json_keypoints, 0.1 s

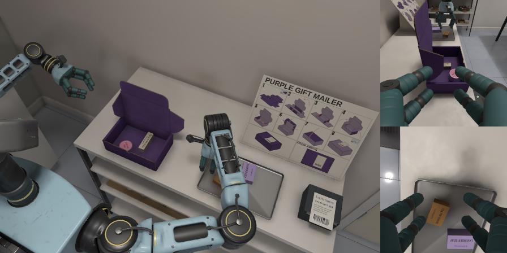R 489 -300 107, 0 1 -100, 98 18 0, 53, tips 19 -35 131, 19 35 131, -19 34 131, -19 -34 131. L 497 220 223, 1 -91 -42, -100 -1 0, 29, tips 19 23 131, 19 -23 131, -19 -23 131, -19 23 131. Base. Camera -44 -445 1029, 56 24 -80, 44 -90 3
{"right": {"points": [489.0, -300.5, 227.0, 453.0, -306.3, 107.0, 524.9, -293.3, 107.0], "thumb": [18.8, -34.7, 131.1], "index": [18.6, 34.5, 131.2], "middle": [-18.6, 34.2, 130.8], "ring": [-18.6, -34.4, 131.3]}, "left": {"points": [495.7, 329.0, 273.1, 472.2, 219.8, 222.7, 521.5, 220.3, 222.8], "thumb": [18.8, 22.9, 131.4], "index": [18.6, -22.6, 130.8], "middle": [-18.6, -23.1, 131.2], "ring": [-18.6, 23.2, 131.2]}, "base": [0.0, 0.0, 0.000]}

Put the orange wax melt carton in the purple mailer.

{"right": {"points": [487.4, -338.7, 209.5, 450.6, -337.5, 89.5, 524.2, -340.4, 89.5], "thumb": [18.8, -34.4, 131.0], "index": [18.6, 35.1, 130.7], "middle": [-18.6, 35.1, 130.5], "ring": [-18.6, -34.7, 130.5]}, "left": {"points": [495.6, 328.8, 273.2, 472.1, 219.6, 222.8, 521.5, 220.2, 222.8], "thumb": [18.8, 22.8, 131.4], "index": [18.6, -23.6, 131.1], "middle": [-18.6, -23.5, 131.2], "ring": [-18.6, 22.6, 131.4]}, "base": [0.0, 0.1, 0.000]}
